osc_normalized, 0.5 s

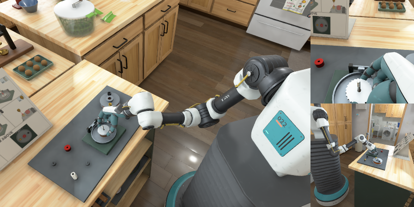R 525 -336 64, 50 29 -82, 50 -86 0, 26, tips 14 18 124, 15 73 125, 6 45 63, -10 43 56, -22 42 51. Camera 505 149 798, -24 -59 -77, -95 31 6

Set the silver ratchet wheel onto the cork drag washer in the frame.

[0.001, 0.000, -0.072, 0.000, 0.000, 0.000, 0.77, 0.000, 0.000, 0.000, 0.000, 0.000, 0.000, 0.000, 0.000, 0.000, 0.000, 0.000, 0.000, 0.000, 0.000, 0.000]
